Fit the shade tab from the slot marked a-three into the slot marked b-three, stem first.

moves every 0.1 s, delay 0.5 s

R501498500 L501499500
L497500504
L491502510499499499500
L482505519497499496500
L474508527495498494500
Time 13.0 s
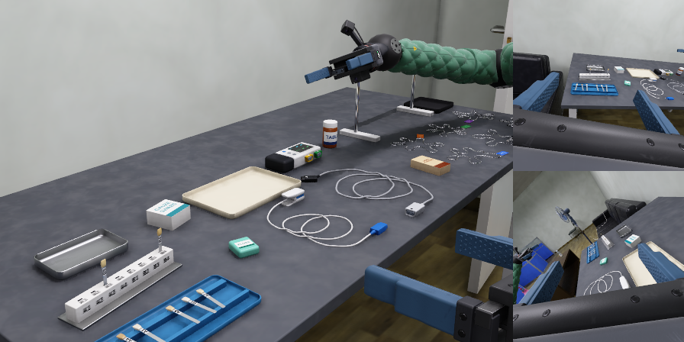C522 R536567560432507427434538565110e677586669 L532560348433509574575509566110e674620328

L468511533494498492500
L465513537493497491500e466488504
L464513538492496490500e463486505
L464514538491496488487e460483506
L464513536490496487500e457479508
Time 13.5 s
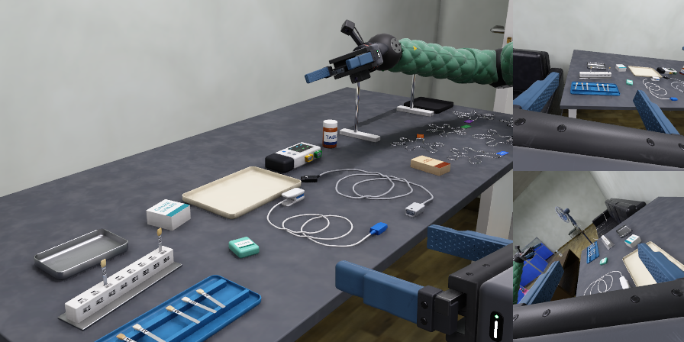C522 R536567560432507427434538565110e677586669 L524563356433516572574508567110e668618328

L465514536489496487476e455478511
R502498499 L464514538489496486500e451477515
L464514537489495486489e449477519
L465513536489495486500e448476523
L466513536488495485489e447474527
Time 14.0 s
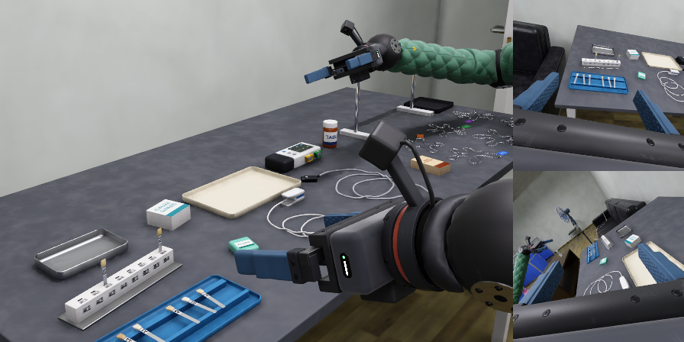C522 R536567560432507427434538565110e677586669 L504571375434539564571503570097e650610330

L466513536488495485500
L465512536489495486489
L466512535489496487500
R502498499 L466512537489496487488
L467512536490496487500
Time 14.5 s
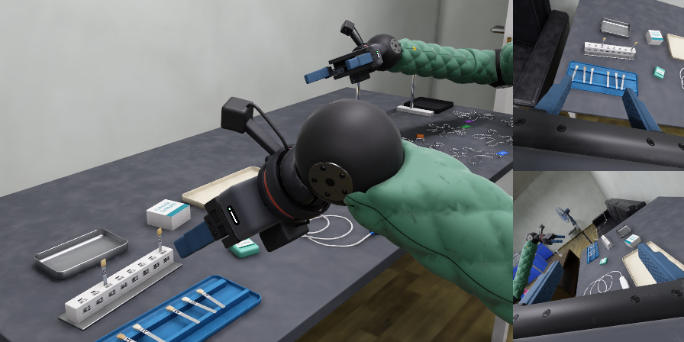C522 R536567560432507427434538565110e677586669 L483579395444567549566500575064e624597339

R502498499 L466514537490496488489
L467516535491496489500
L469519532492497490492e463474563
R502498499 L473521528493497492500
L479523523495498494500
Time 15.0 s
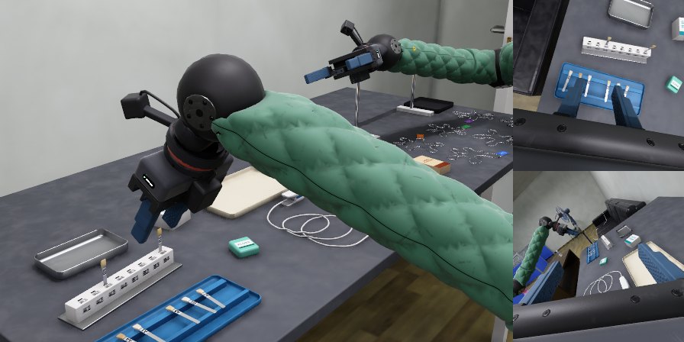C522 R536567560432507427434538565110e677586670 L464587415462587530560498580041e598581359

L487520513497499497500
L493517507498499498500
L497510502
L500503501
hold
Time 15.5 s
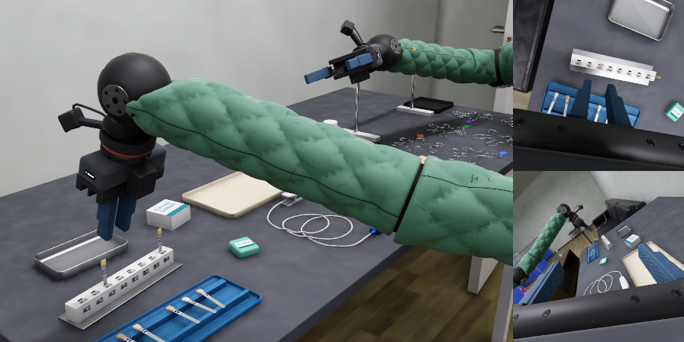C522 R536567560432507427434538565110e677585670 L447600432477596516555499584022e581568386

hold
L501499500500500500500
hold
L501500500
L501505501
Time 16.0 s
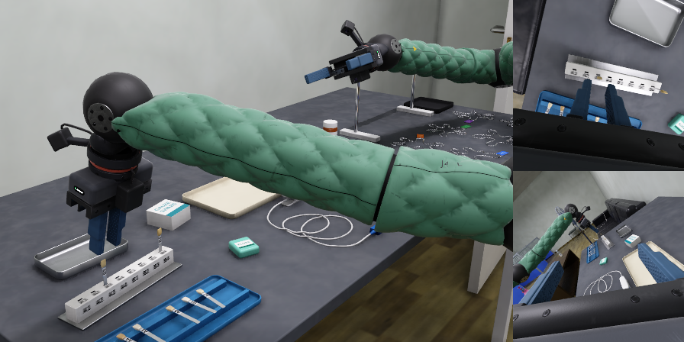C522 R536567560432507427434538565110e677585670 L445604433478597514554500584022e579568391

L500512502
L499517502
L498517502
L498514502
L499511501
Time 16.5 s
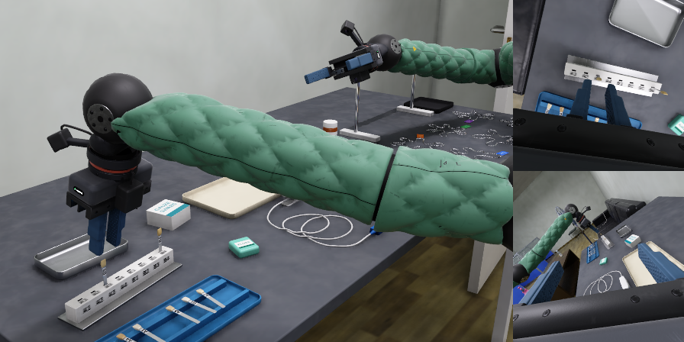C522 R536567560432507427434538565110e677585670 L445605433479597514554500584022e578568392

L501505501
hold
hold
L502498499500500500478
hold
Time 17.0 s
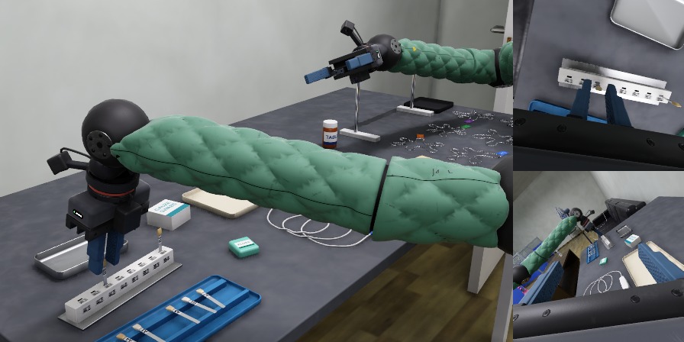C522 R536567560432507427434538565110e677585670 L443614435479597514554500584022e578570396

hold
hold
hold
hold
hold
hold
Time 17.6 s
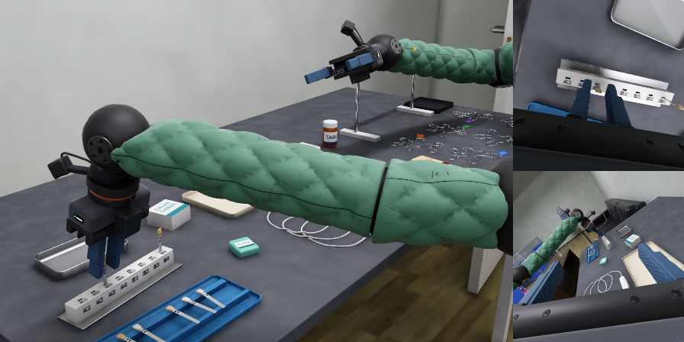C522 R536567560432507427434538565110e677585670 L443614435479597514554500584008e578570396

hold
L503497499
hold
L503497499
hold
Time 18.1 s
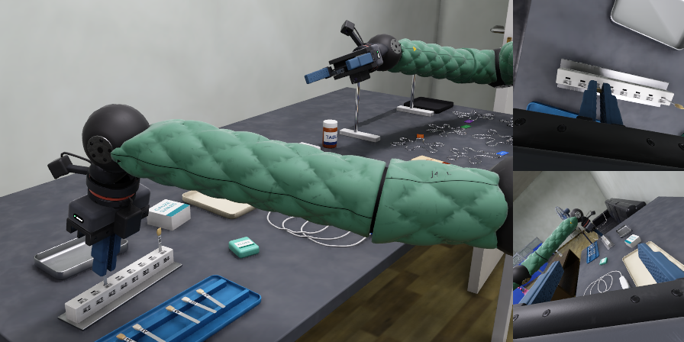C522 R536567560432507427434538565110e677585670 L443614435479597514554500584007e578570396

hold
L502495500
L502492500
L502489500
L502488499
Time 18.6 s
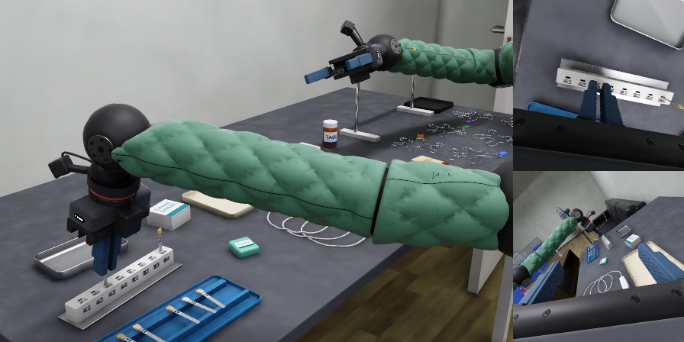C522 R536567560432507427434538565110e677585670 L444614435479597514554500584007e578570395

L501487499
L501486499
L503486501
L505487504
L508490509
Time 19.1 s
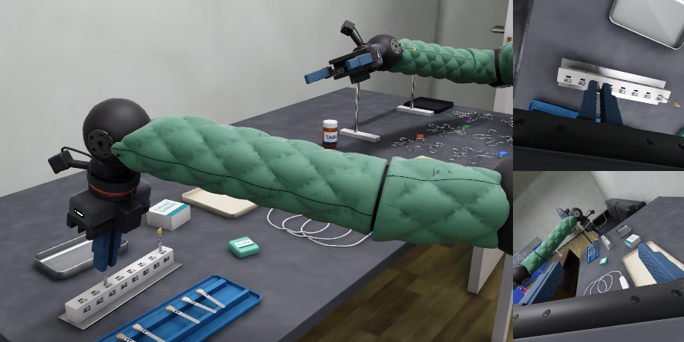C522 R536567560432507427434538565110e677585670 L444611435479597514554500584007e578569395

L512493515e500506508
L516497520
L517498523
L517498523
L516498522
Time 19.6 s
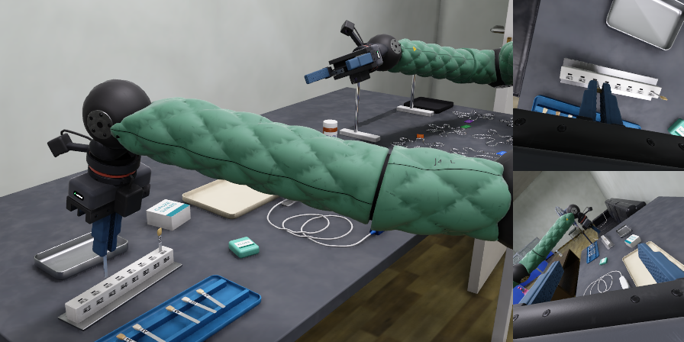C522 R536567560432507427434538565110e677585670 L445605437479597514554500584007e578567393

L515499519
L513500516
L509502512
L507505509
L505505505
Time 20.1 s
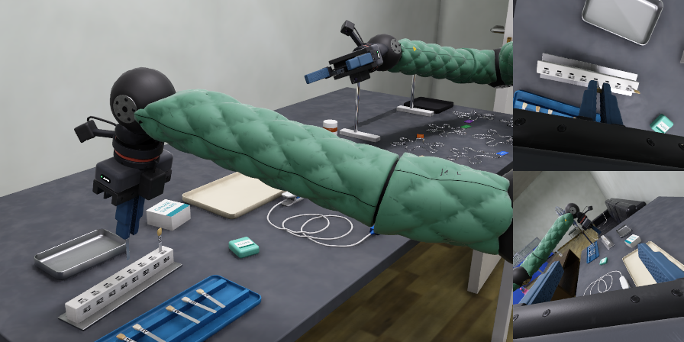C522 R536567560432507427434538565110e677585670 L452604447478597514554500584007e580574392

L503504501
L501502499
L501500499
hold
hold
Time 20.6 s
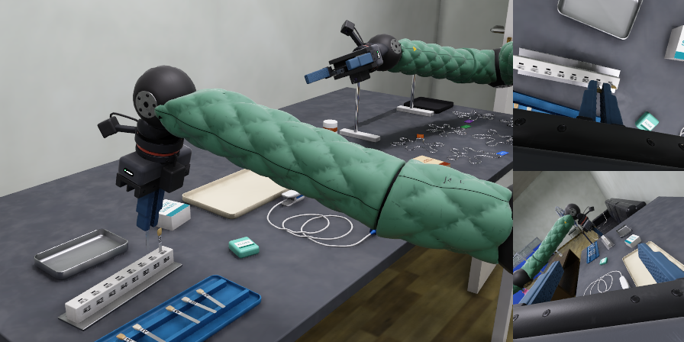C522 R536567560432507427434538565110e677585670 L457607455479597514554500584007e581577393

hold
L502500500
L502502500
L501503499
L501503499
L502504500
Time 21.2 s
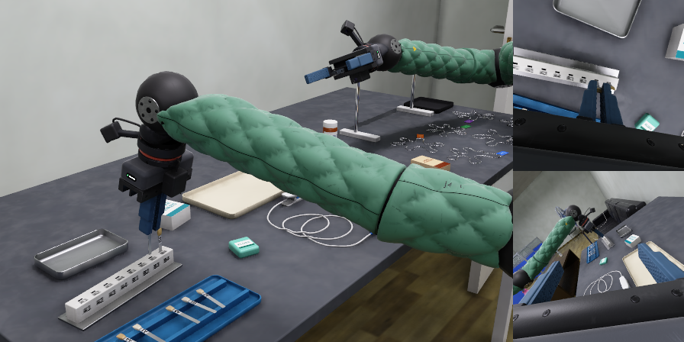C522 R536567560432507427434538565110e677585670 L457608455479597514554500584007e581577393

L502504500
L502503499
L501503499
L501504499
L501504500
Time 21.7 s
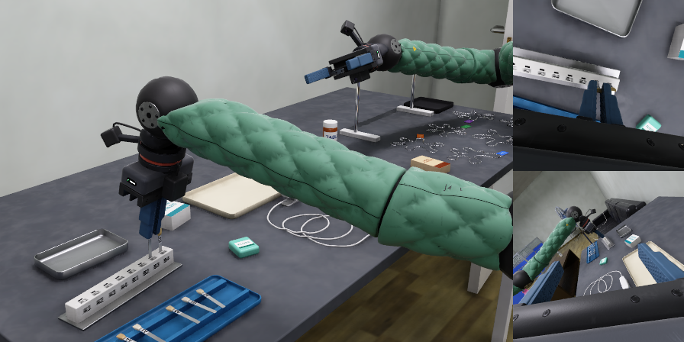C522 R536567560432507427434538565110e677585670 L457611455479597514554500584007e582578393

L501503500
L502503499
L502501499
L502498499
hold
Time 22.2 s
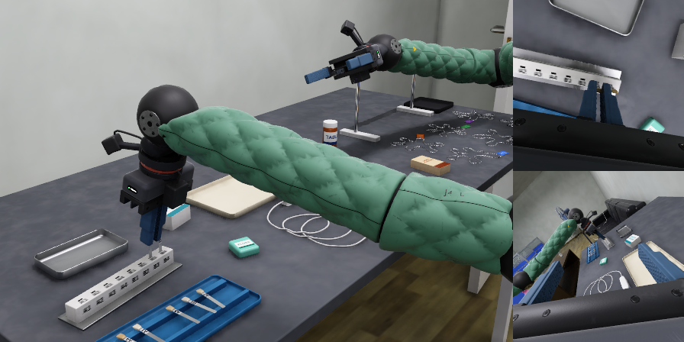C522 R536567560432507427434538565110e677585670 L457613455479597514554500584007e582579393

hold
hold
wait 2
L501499499
L501500499
hold
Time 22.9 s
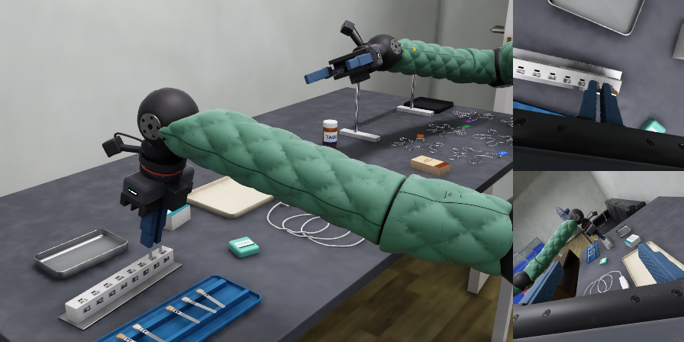C522 R536567560432507427434538565110e677585670 L457614455479597514554500584007e582580393

hold
L501500499500500500510
L501500499500500500507
hold
hold
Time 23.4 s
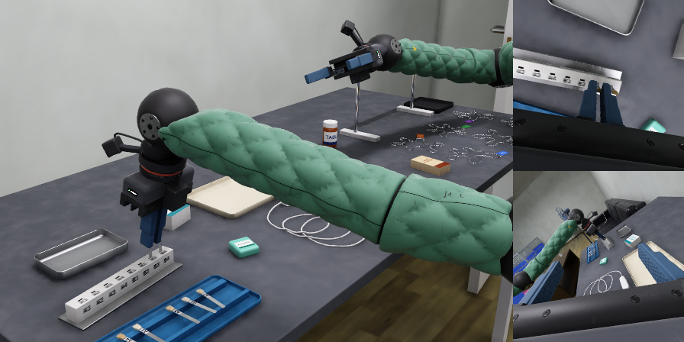C522 R536567560432507427434538565110e677585670 L457614455479597514554500584007e582580393

L502496500
L503491499
L505484498
L507475496
L508468495500500500536
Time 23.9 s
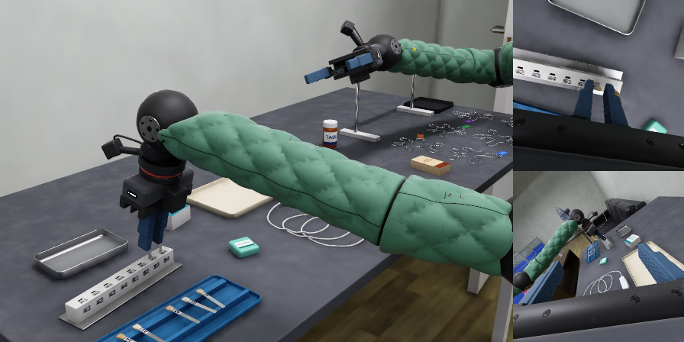C522 R536567560432507427434538565110e677585670 L457614455479597514554500584014e582580393

L508465494
L508467494
L507471495
L506478497
L504487498
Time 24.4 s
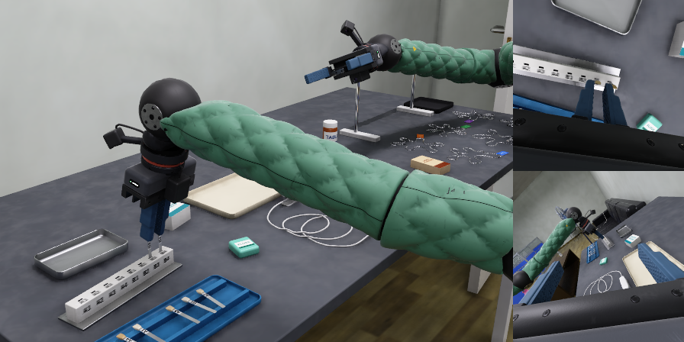C522 R536567560432507427434538565110e677585670 L459607454479597514554500584014e582577390

hold
hold
hold
hold
hold
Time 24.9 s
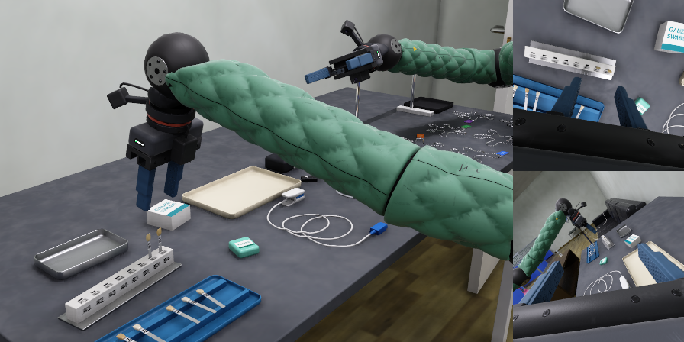C522 R536567560432507427434538565110e677585670 L462593452479597514554500584050e581572386

hold
L502498499
hold
hold
hold
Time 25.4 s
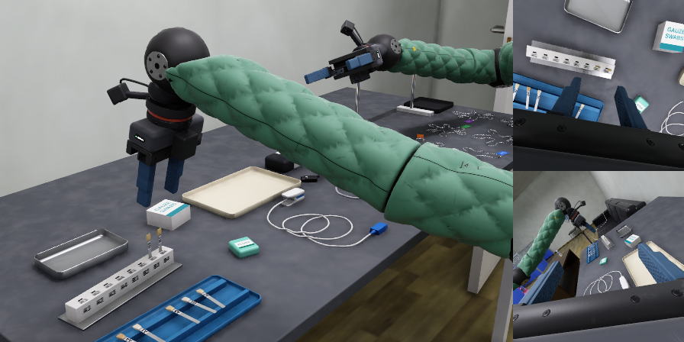C522 R536567560432507427434538565110e677585670 L462593452479597514554500584050e581572386

hold
hold
hold
hold
hold
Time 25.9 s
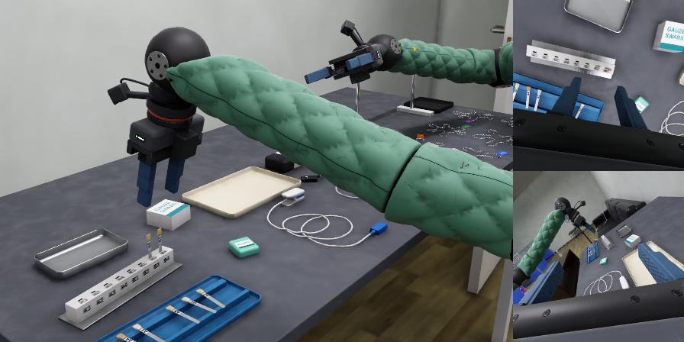C522 R536567560432507427434538565110e677585670 L462593452479597514554500584050e582572386

hold
hold
hold
hold
hold
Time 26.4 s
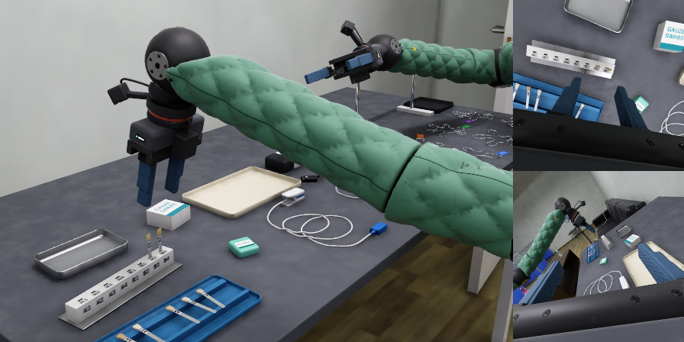C522 R536567560432507427434538565110e677585670 L462593452479597514554500584050e582572386

done
